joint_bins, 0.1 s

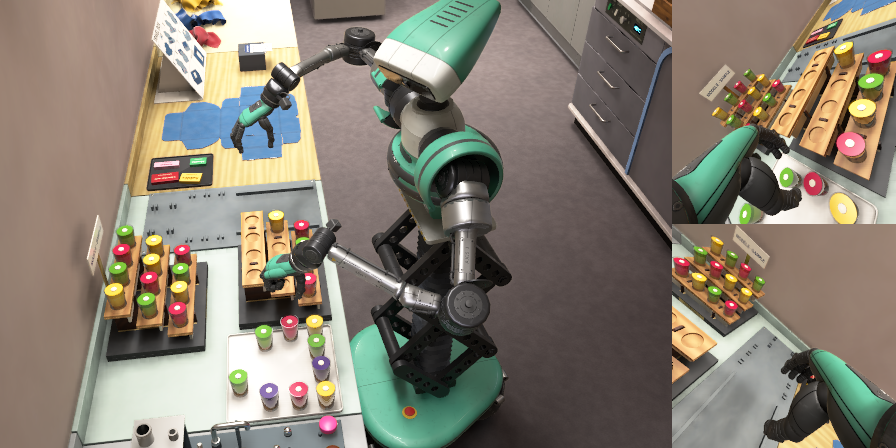R joints 90 86 -79 130 -112 69 -132, 439 -293 253, 0 0 -100, 100 -1 0, 69, tips 15 4 124, 21 89 126, 4 89 125, -13 89 122, -28 89 109. L joints 22 58 -18 122 67 -70 -3, 442 206 159, 1 -1 -100, -75 66 -1, 51, tips 15 -14 124, 24 -79 125, 6 -80 125, -10 -40 66, -22 -39 59. Torso joints 299. Base. Camera 564 1362 1297, -16 -76 -63, -97 23 -2

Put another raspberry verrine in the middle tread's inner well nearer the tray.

128 128 128 128 128 128 128 185 128 128 128 128 128 128 128 128 128 128 128 128 128 128 128 128 128 128 128 128 128 127 135 128 128 128 128 128 128 128 128 128 128 128 128 128 128 128 128 128 128 128
